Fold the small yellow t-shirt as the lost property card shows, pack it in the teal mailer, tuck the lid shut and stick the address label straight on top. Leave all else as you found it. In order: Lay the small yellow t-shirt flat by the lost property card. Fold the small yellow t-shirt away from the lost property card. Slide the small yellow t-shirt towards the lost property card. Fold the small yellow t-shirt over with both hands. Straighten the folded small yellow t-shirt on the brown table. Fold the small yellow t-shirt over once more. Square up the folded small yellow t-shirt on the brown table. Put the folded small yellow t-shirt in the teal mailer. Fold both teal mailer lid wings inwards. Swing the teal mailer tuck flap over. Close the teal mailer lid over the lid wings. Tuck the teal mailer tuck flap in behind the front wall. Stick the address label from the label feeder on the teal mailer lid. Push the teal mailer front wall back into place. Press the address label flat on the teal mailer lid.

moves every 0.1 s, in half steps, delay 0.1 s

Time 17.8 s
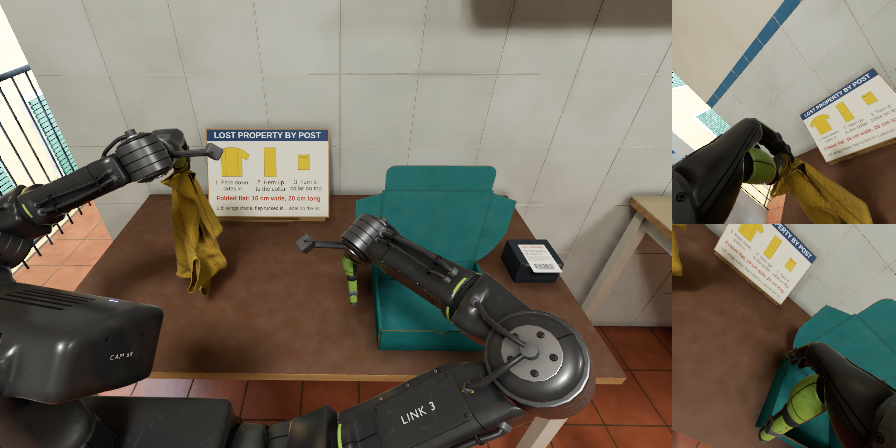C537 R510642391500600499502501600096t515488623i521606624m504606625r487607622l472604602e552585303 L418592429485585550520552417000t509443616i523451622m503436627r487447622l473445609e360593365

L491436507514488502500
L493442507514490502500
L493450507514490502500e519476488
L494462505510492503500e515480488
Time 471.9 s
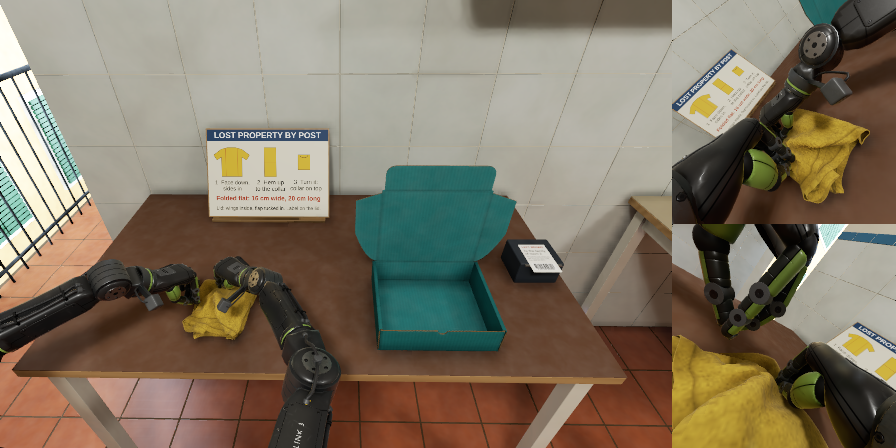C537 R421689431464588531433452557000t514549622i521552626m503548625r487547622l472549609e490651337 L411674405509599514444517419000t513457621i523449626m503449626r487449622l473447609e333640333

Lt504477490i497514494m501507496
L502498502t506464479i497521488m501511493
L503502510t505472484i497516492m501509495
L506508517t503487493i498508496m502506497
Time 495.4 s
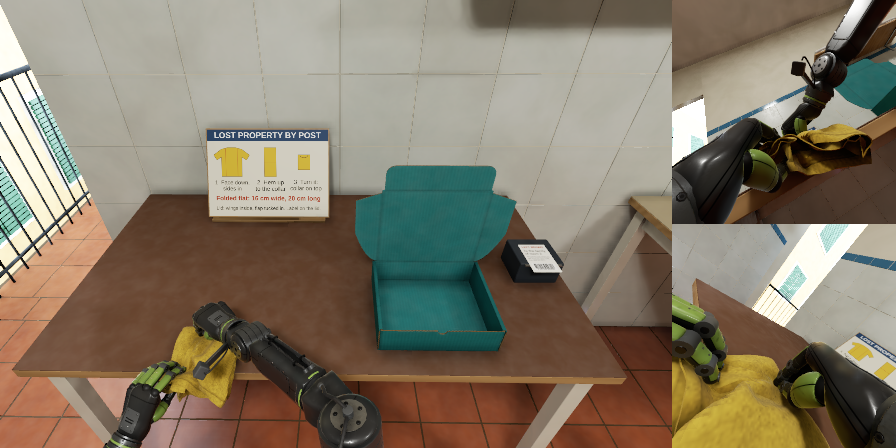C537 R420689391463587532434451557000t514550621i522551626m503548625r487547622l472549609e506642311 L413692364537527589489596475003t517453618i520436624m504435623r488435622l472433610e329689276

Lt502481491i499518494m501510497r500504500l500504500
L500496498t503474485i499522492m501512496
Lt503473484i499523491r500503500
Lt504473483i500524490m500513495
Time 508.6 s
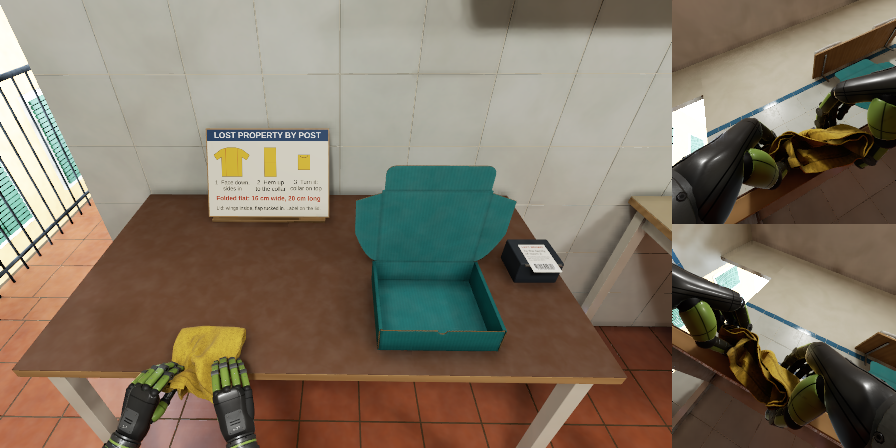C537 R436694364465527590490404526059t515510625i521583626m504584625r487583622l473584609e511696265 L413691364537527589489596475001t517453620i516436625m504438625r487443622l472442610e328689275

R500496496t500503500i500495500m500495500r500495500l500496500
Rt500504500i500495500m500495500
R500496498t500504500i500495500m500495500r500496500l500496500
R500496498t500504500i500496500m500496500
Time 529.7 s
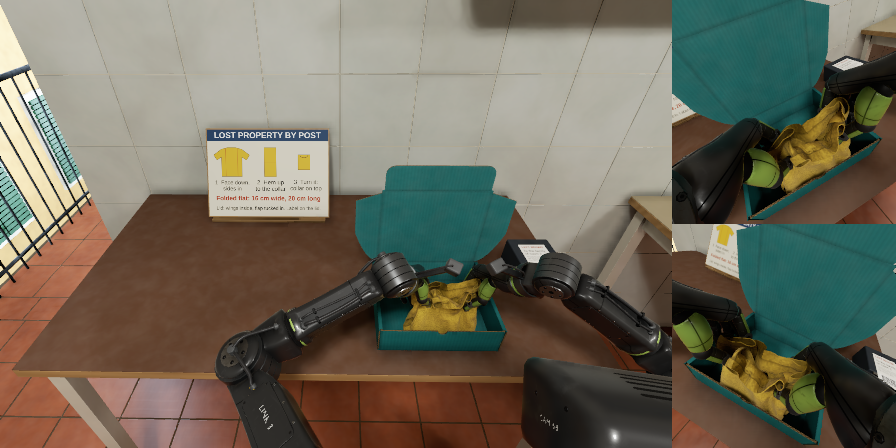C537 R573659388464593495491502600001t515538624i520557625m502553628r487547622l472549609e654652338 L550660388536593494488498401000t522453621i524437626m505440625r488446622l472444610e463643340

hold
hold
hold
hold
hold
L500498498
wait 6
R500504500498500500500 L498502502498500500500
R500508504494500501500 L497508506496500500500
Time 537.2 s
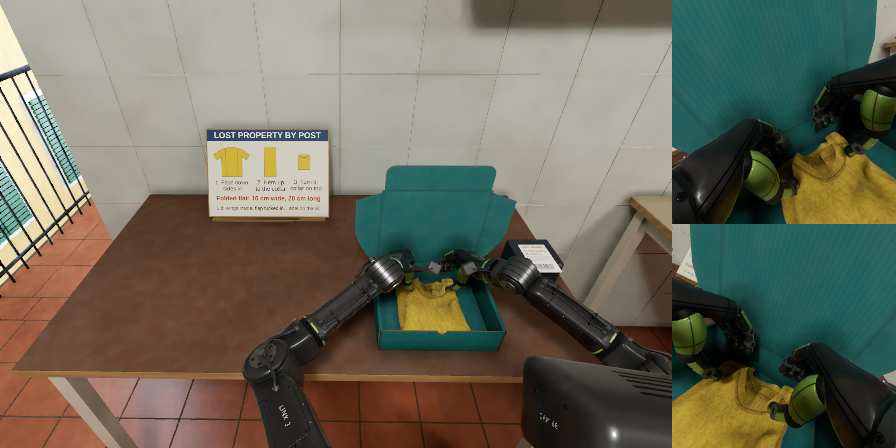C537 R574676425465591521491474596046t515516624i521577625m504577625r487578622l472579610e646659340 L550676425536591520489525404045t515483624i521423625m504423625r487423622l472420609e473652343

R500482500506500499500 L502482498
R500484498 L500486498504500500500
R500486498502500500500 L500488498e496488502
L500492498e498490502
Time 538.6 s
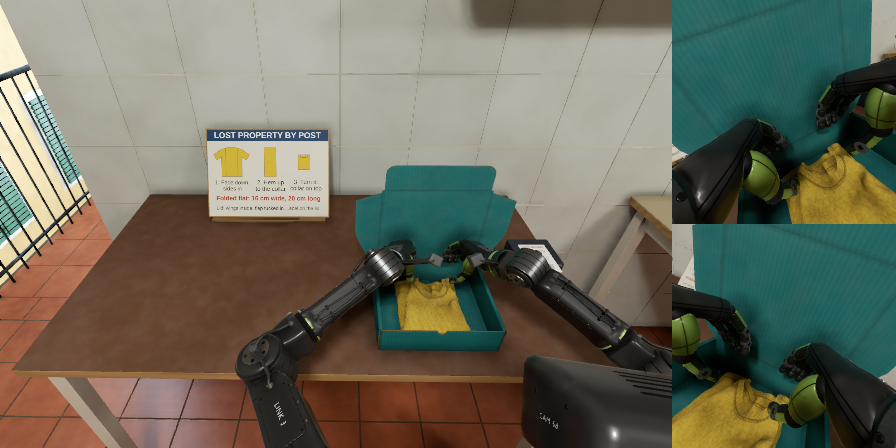C537 R574666423463590524493472596046t515516624i521577625m504577625r487578622l472579610e648656340 L549667424537590523489528405045t515483624i521423625m504423625r487423622l472420609e470648343

R528452479494496519500 L470454481494504483500
R536456480492496519500 L466456480492504481500
R540460481492496521500 L462460482492504481500
R540464483494498521500t500502500r500499500l500499500 L458462487494502479500t500499500i500501500r500501500l500501500
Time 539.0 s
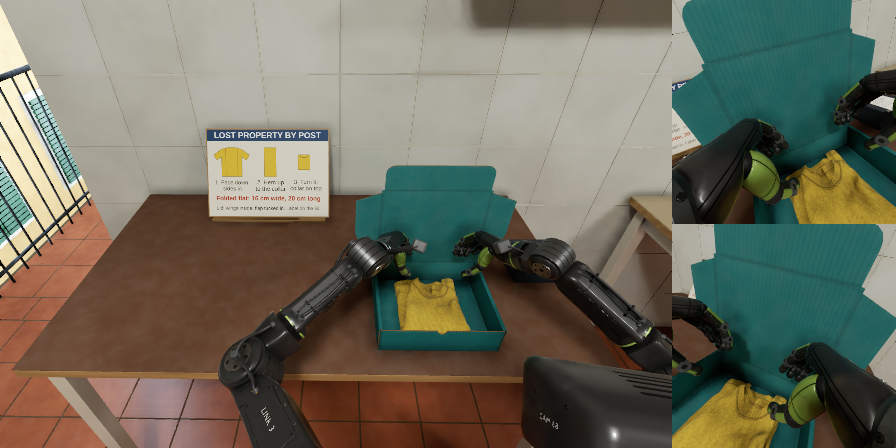C537 R580655419452585519494475597046t515516624i521577625m504577625r487578622l472579610e654654337 L543656419549586517491525403045t515483624i521423625m504423625r487423622l472420609e463646340

R543466487494498521500t500501500i500499500m500499500e534494478 L455466491494500479500m500501500
R547468491495498523500m501500500r500498500 L451468493491500477500m500500501
R553470492495500523500t500506500i500497500m500498500 L447472496491500477500t501495500i500502500m500501500r500501500l500501500e469500475
R556474494493500523500t500501500i499500500m500500501l500499500 L443474498493500477500t500499500i500501500r500501500l500501500e469496475
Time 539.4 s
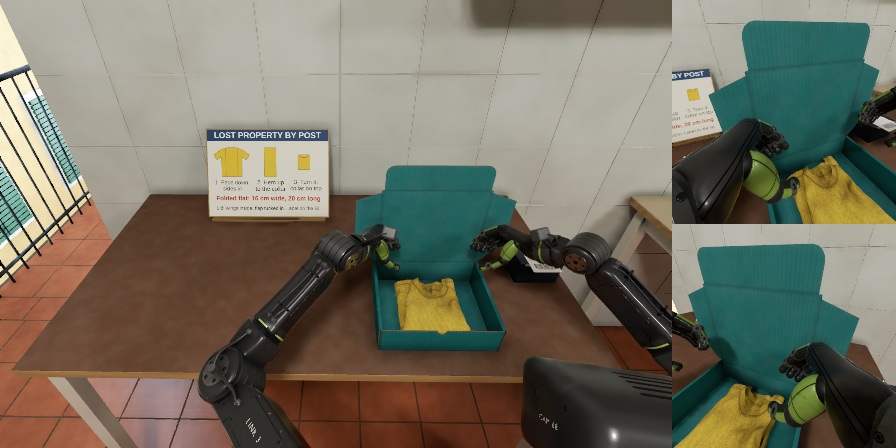C537 R589648416438577514497479598044t515517624i521576625m504577625r487577622l472579610e662653332 L534648417562577513494521402044t515482624i521424625m504423625r487423622l472421609e456646335

R554476496493500523500t500508499i500496500m500498500r500499500 L445474498494500479500t500494499i500503499m500502499r500501500e473502475
R554478500495500523500t500499500i500499500m500498500r500499500l500498500 L446476500493500477500t500501500i501500500m500501500r500501500l500501500e480504480
R555478504495502523500r500499500 L448478504493500477500t500496500i500502500m500501500r500501500l500501500e486510483
R555480510493502523500t500498500r500498500 L449480508492500479500t500502500i500499500m500499500r500502500l500502500e491506489
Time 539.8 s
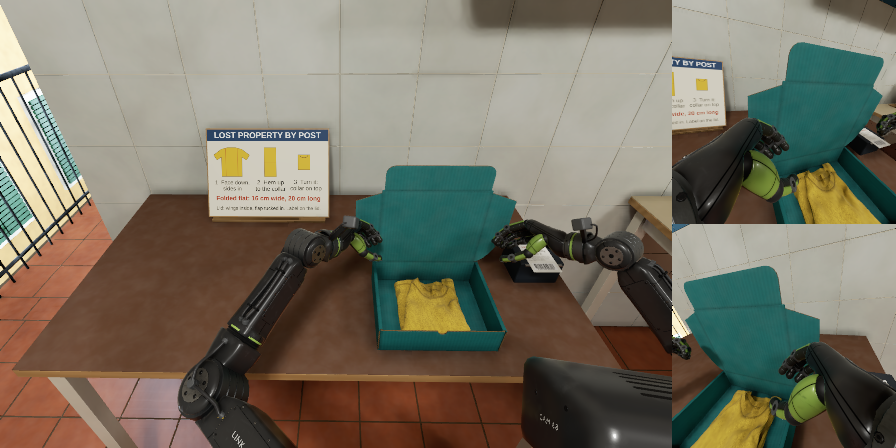C537 R600643415426566511500484599037t515523624i521573625m504575625r488576622l472578610e667654327 L523643417574566509497516401038t515478624i521426625m504425625r488424622l472422609e450646329

R558480516493500523500t500499500m500499500r500499500 L449480512490500479500t500496500i500502500m500501500r500501500
R561480521490500521500t500501500r500499500l501499500 L446478520490500479500t500501500i500499500m500500501r500501500
R559480528490500521500t500505500i500497500m500498500 L447480526490500479500t500495500i500502500m500502500
R554482530490502521500t500499500i499500500m500499500r500499500l500499500 L449482530490498479500t500502500i500501500m500503500r500501500l500501500
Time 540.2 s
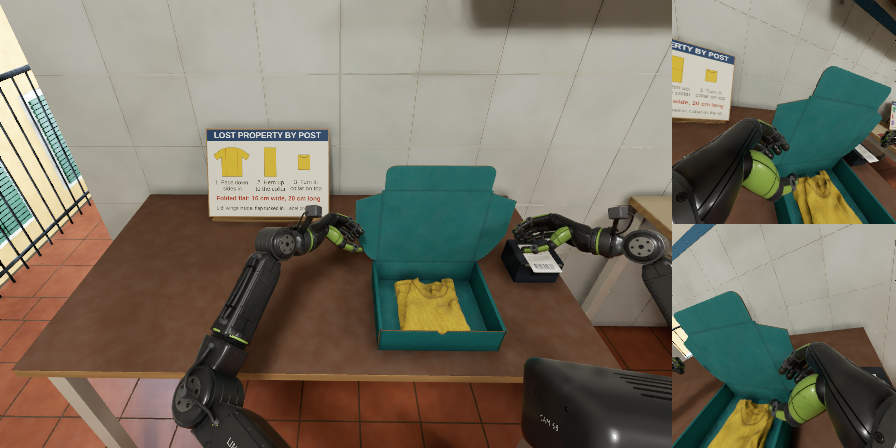C537 R611639418417555508503489599038t515520624i521574625m504574625r488574622l472577610e668653326 L513639419583556506500510401037t515477624i521427625m504425625r488426622l472424609e449647328

R542488532490502521500t500506499i500496499m500498499 L456486535490498479500t500497500i500502500m500502499
R530490531492500519500t500498500i500500501m500499500 L466488540490500481500t500503500i500500501m500501500
R512494535494500515500i501500500m499500500 L483492542494502485500
R498498538497498510500i500501500m500501500 L495496545497502490500
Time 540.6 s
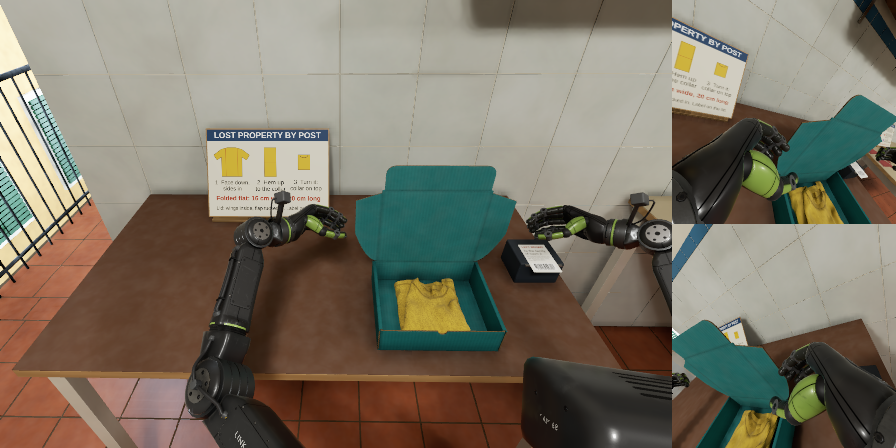C537 R621635426409540505504498600032t515524624i521571625m504572625r488573622l472575610e664651331 L502635428591541502501501400033t515476624i521428625m504427625r488427622l472425609e453646333

R488500540499496506500 L507498544499502494500
R488498540500498504500 L515498541i500500499
R488498536500498502500 L518498532500502498500
R491498527 L515496523
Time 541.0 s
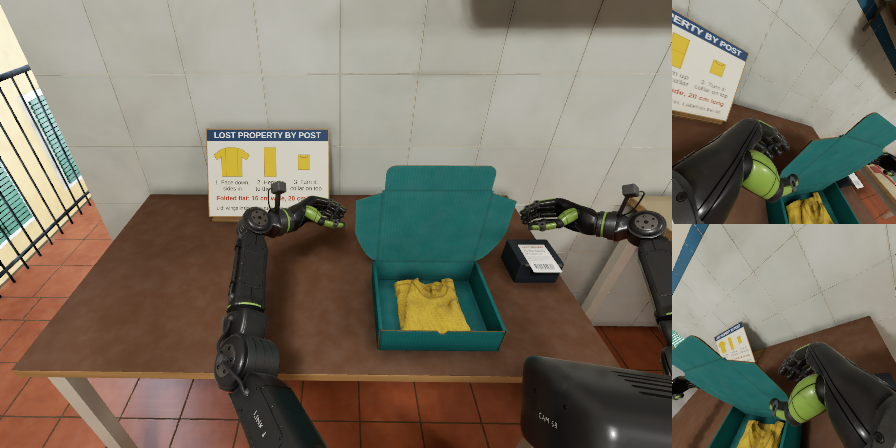C537 R620635434406535502502500600036t515521624i521572625m504573625r488573622l472575610e656646339 L503635436594535499499500400036t515479624i521427626m504427625r488427622l472425609e464641341

R493498511 L509496509
L502498500
R500496496 L500498496502500500500
hold
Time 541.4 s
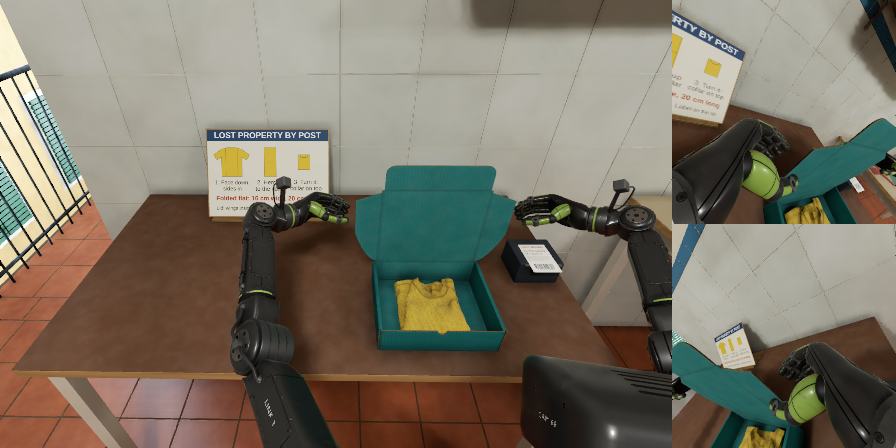C537 R619635439406534501501500600036t515521624i521572625m504573625r488573622l472575610e652642342 L505635441594535498498500400036t515479624i521428625m504427625r488427622l472425609e469638344

hold
R496498498i500501500r500499500l500499500 L506498497i500499500r500501500l500501500
R490498497t500507499i500497500m500499500r500497500l500497500 L510498497t501493499i500503499m500502499r500503500l500503500
R483496496t500502500i500498500m500497500 L515498494t500498500i500503500m500503500
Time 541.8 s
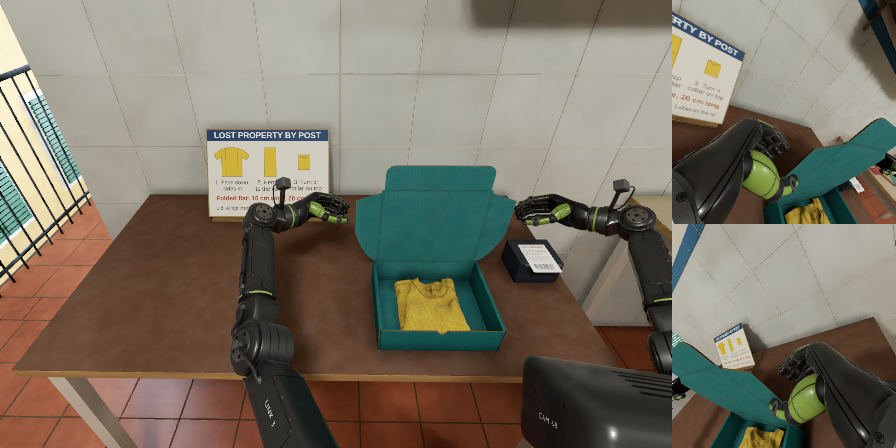C537 R618635439406534502502500600036t515521624i521572625m504573625r488573622l472575610e651642342 L505635441594535498498501400037t515479624i521427625m504427625r488427622l472425609e469638344

R482498498t501512497i500494499r500497500l500497500 L519498494t501490498i500505499m500503499r500503500l500503500
R480498498t500500501i500498500m500497500r500498500 L520498496498498498500t499500501i500501501m500503501r500502500
R480498498t501509498i500495499r500496500l500496500 L520498496t500493499i500502500m500502500r500504500l500503500
R480498498t499498502i500499501m500497501r500497500 L522498496t501482495i500509498m500505499r500503500
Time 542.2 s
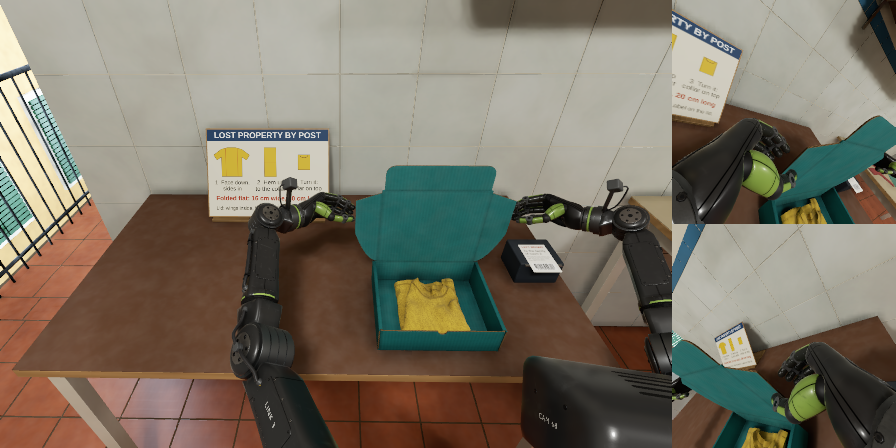C537 R615635439406534502502500600024t516529623i521568625m504570625r488570622l472572610e651643342 L509635441594534499499500400026t516471623i521431624m504430625r488430622l472428609e469640344

R479496496t500508498i500496499m500497499r500496500l501496500 L522498496t500498501i500504500m500505500r500504500l501504500
R477496496t499499501i500499501m500496500 L522498496
R480498498t500507498i500496499m500497499r500497500l500497500 L520498496t499506502i500497501m500499500r500503500l500503500
R484498498t502517494i500491498m500495499 L516498498t501486495i500507498m500504498
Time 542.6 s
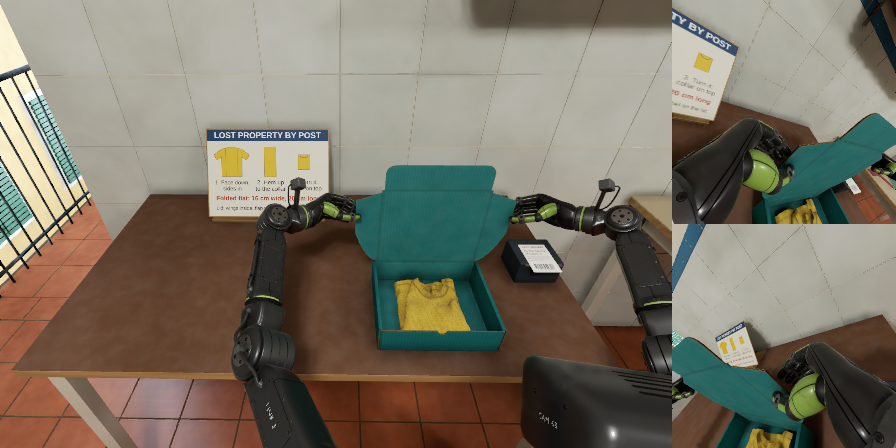C537 R610635439406534502502500600018t515533623i521565624m504566625r488565622l473568610e650645342 L514635440594534499499499400016t515466623i521436625m504435625r488435622l473432610e469642344

R490498497t500502500i500498500m500499500r500499500 L510498497t500501500i500502500m500501500r500501500
Rt501512496i500493498m500496499r500497500l500496499 Lt501494499i500503500m500503500
Rt501512496i499493498m500496499r500497500 Lt501489496i500505498m500504499
Rt499490503i500504501m500501501r500501500l500501500 Lt499506502i500499501m500500501
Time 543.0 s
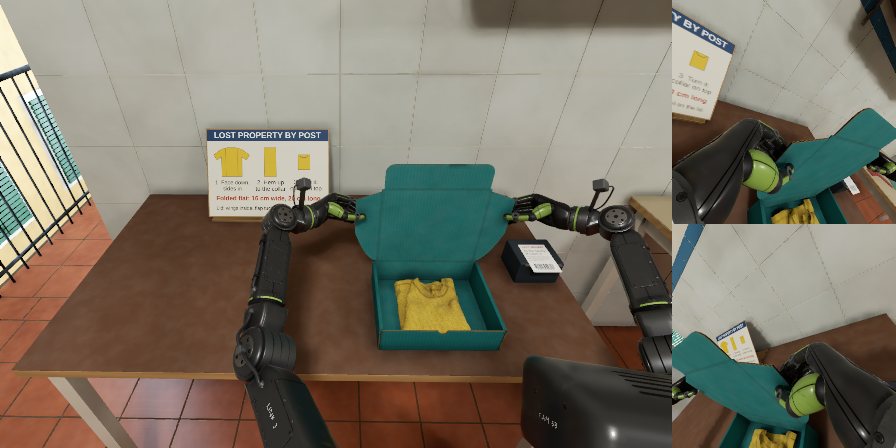C537 R608635439406534501502500600006t516541621i521560624m504563624r488564622l472566610e649646343 L516635440594534499499499400009t516462622i521439624m504437624r488436622l472434610e469642344

Rt499484505r500502500 Lm500498501
Rt499482505i501506502 Lt499515504i500495502
Rt500493501i500503501 Lt500506501i500498500
Rt500504499i500501500m500499500r500498500l501498500 Lt501496499i500501500m500501500r500502500l500503500
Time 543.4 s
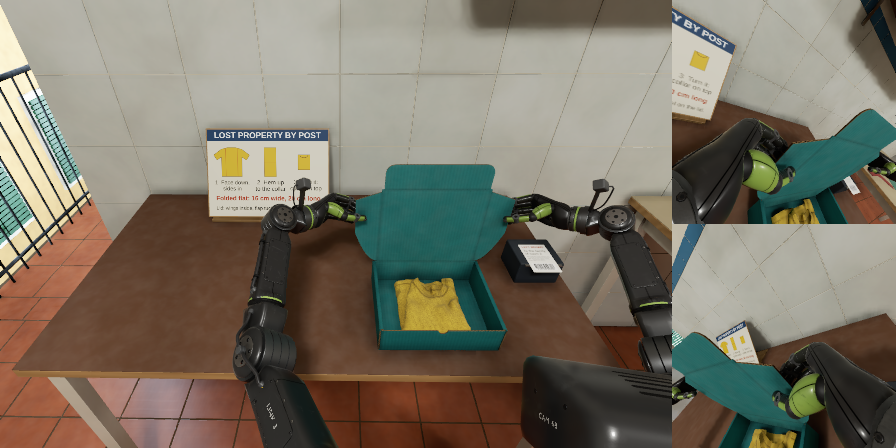C537 R608635439406534501502500600018t515530625i521563625m504563625r488564622l472566609e649646343 L516635440594534499499499400016t515468624i521437625m504437625r488436622l472434610e469642344

Rt501511498i500497499m500498500 Lt501490498i500504499m500503499
Rt500502500i500499500m499500500r500496500l500496500 Lt500496500i500504500m500504500r500504500l500504500
Rt500504499i500497500m500499500 Lt500499500i500501500m500501500
Rt500506498i500495499m500498499 Lt500497499i500502500m500501500
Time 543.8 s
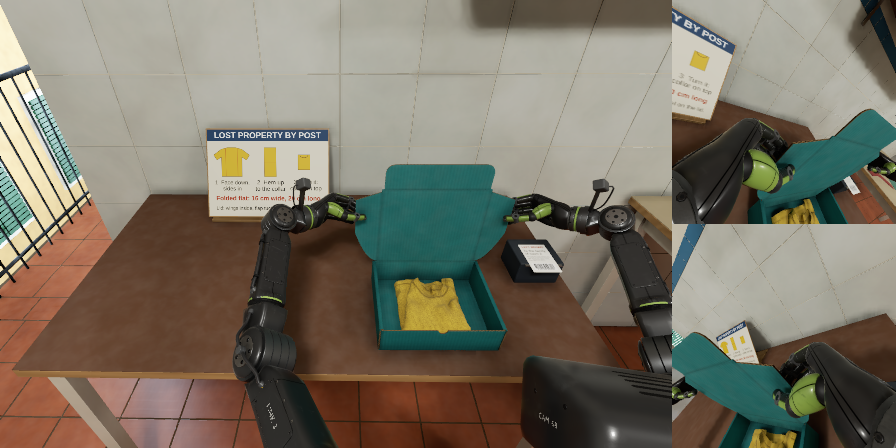C537 R608635439406534501502500600012t516535624i521563625m504562625r488561622l473563609e649646343 L516635440594534499499500400009t516463623i521440625m504439625r488438622l472437610e469642344

Rt500499500i500501500m501500500 Lt499500500i500499500
Rt500501500i500499500m500499500 Lt500496499i500502500m500501500
Rt500504499i500499500m500498500 Lt500504501i500499500m500499500
Rt501507498i500496499 L502498498t500499500i500502500m500501500
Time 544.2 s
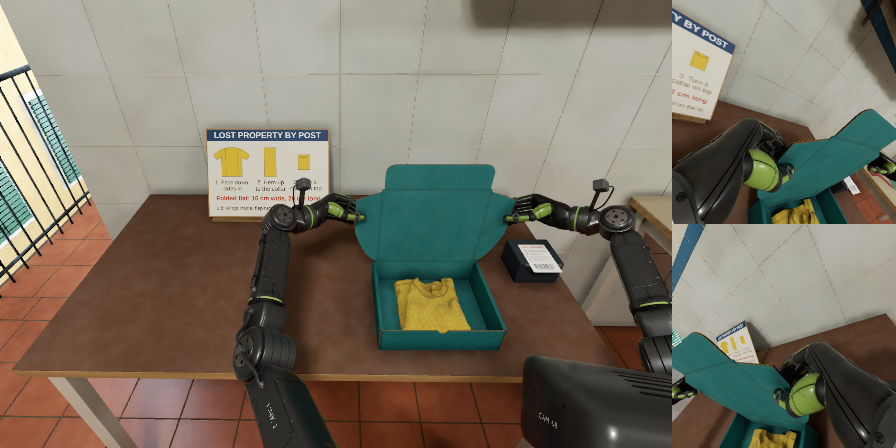C537 R608635439406534502502500600010t515536623i521561625m504562625r488559622l472561609e649646343 L516635440594534499499500400007t515462623i521440625m504440625r488440622l472438610e469642344

Rt500497501i500498500m500498500 Lt500504501i500499500m500499500
Rt500497501i500501500m500501500 Lt500498500i500502500m500501500
Rt500501500i500499500m500499500 Lt501493498i500503499m500502499
Rt500507498i500497499 Lt501491497i500504498
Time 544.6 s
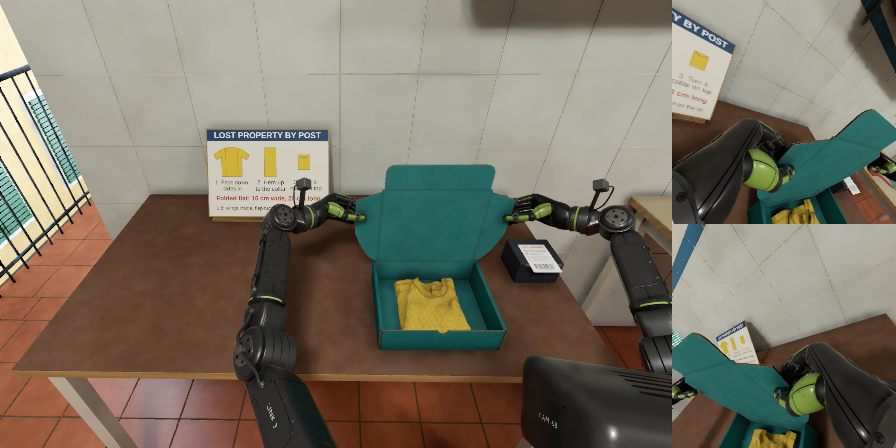C537 R608635439406534502502500600007t516537623i521559625m504559625r488559622l472561609e649646343 L516635440594534499499499400009t515464624i521441625m504440625r488440622l472438610e469642344

Rt499497502i500500501 Lt500503501i500499501m500501501
Rt500498501i500501500r500498500l500498500 Lt499504501i500498501m500498501r500505500l501505500
Rt500502500i500499500r500496500l500496500 Lt499500500i500501500m500499500
Rt501508497i500496498m500498499r500498500l500498500 Lt501492497i500505498m500502499r500502500l500502500
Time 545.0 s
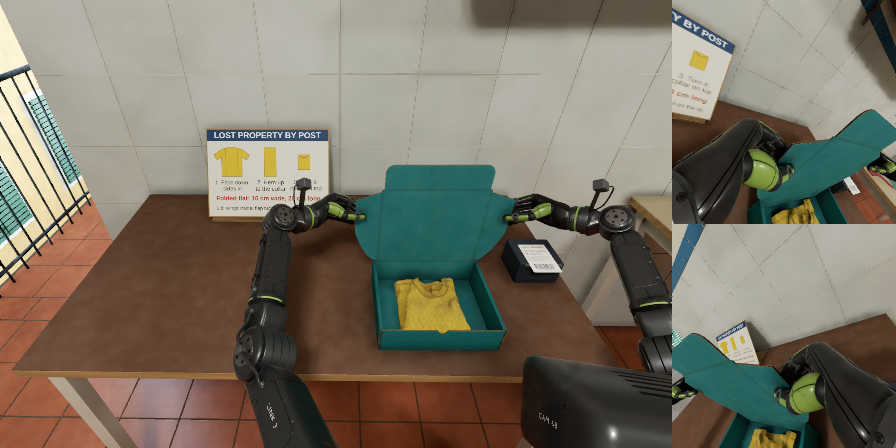C537 R608635439406534502502500600006t515538624i521559625m504559625r488559622l472561609e649646343 L516635440594534499499500400006t515462624i521441625m504441625r488441622l472439610e469642344

Rt500498501i500498501m500498501
Rt500499500i500502500m500501500r500499500l501498500 Lt501494498r500502499l500501500
Rt500503499i499500500m500500499 Lr500502499
Rt501508498i500497499m500498499r500499499l500501500 Lt500496499
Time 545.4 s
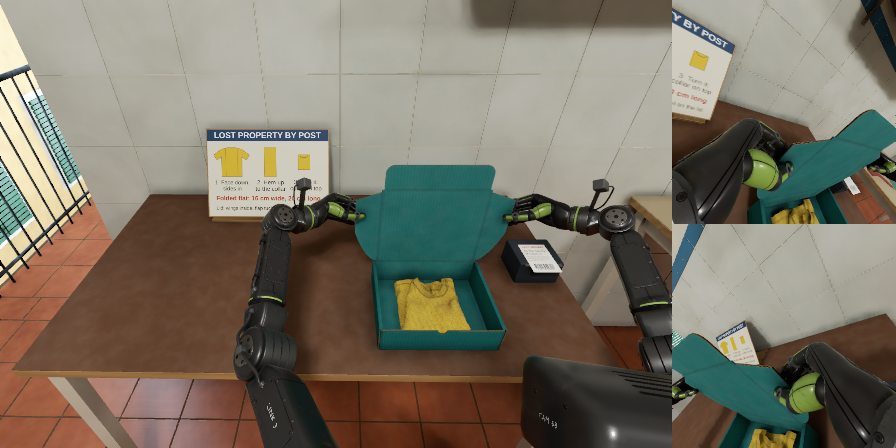C537 R608635439406534502502500600003t515539623i521558625m504558625r488557622l472558610e649646343 L516635440594534499499500400000t515459622i521444624m504443624r488444622l472442610e469642344

Ri500496499r500498499l500500499
Rl500498500
Rr500499500 Lr500501500
hold
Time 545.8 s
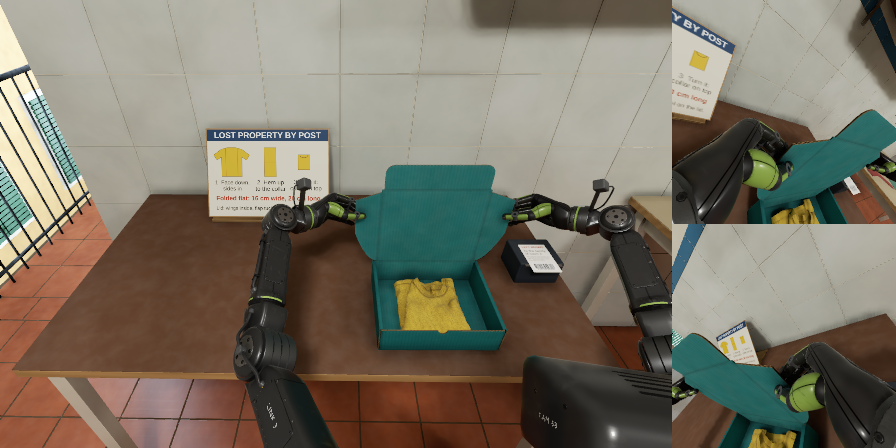C537 R608635439406534502502500600000t516542623i521556625m504557625r487557622l472557609e649646343 L516635440594534499499500400000t515459623i521444624m504443624r487444622l473443610e469642344

Rt500506497r500498499
Rm500498499
Rt500506498 Lr500502499
hold
Rr500499500
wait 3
Rr501498499 L500496496
R500498496500502500500 L499496494500496500500
R499496492500506502500 L499496494500494500500t501495499l500501500
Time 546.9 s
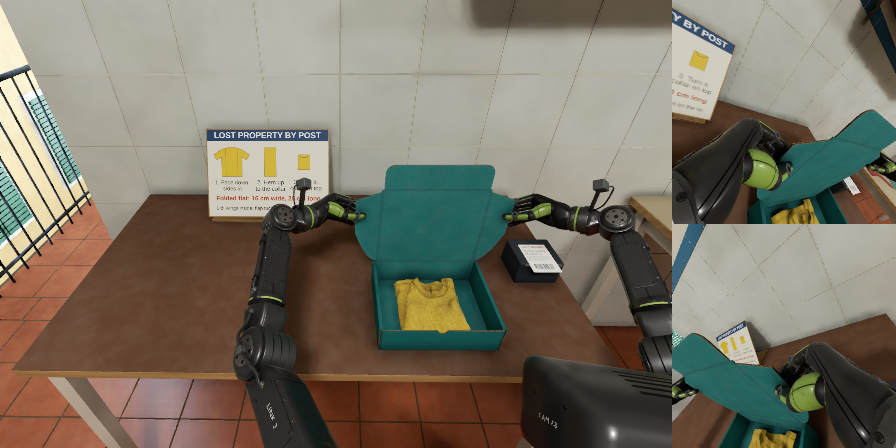C537 R608635439406534502502500600000t515542623i521556624m504557624r487556622l473555609e649646343 L516635440594534499499500400000t515459623i521444624m504443624r487444622l473443610e469642344

R499496490500510500500 L499498492500490500500e479506488
R499498490500512500500 L499498490500488500500
R499496488500514500500e526514479 L501496488500486500500i499504499m500501500
R499498488500516500500r500499500 L501496488500484500500
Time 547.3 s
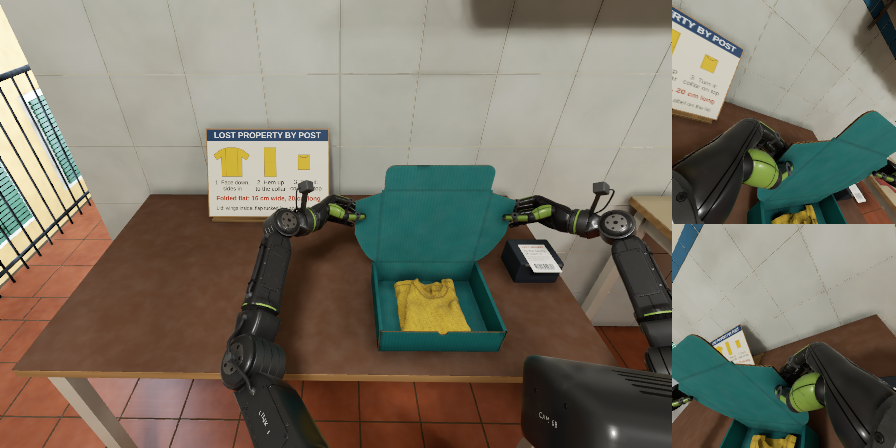C537 R608635438406534508508500600000t515542623i521556624m504557624r488556622l473555609e653649340 L516635440594534505506500400000t515458623i521444624m504443624r487444622l473444610e465644341

R499496488500516500500 L501498488500484500500
R497498488500516502500 L503498488500484500500t501494498r501502499l500501500
R497496488500516502500r500498499 L503498488500484500500
R497496488500516500500t502507497r500497499 L503498488500484500500
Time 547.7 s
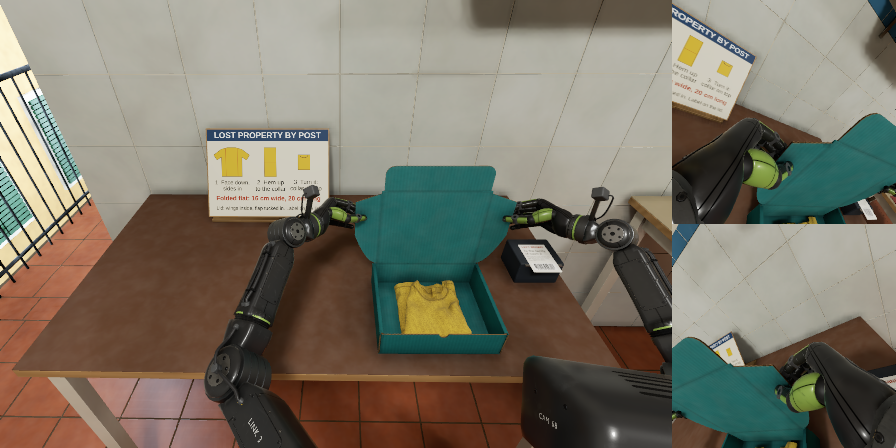C537 R608635437408534520521500598000t515542623i521556624m504557624r488557622l473555609e658652335 L516635438592534518519500402000t515458623i520444624m504443625r487443622l472445610e459646337

R497496488500516500500 L503498488500484500500
R495498489500514500500t502506498m500497499 L505498487500486500500
R495498489498514500500 L505498489500486500500
R493496489498516500500 L507498489498484500500
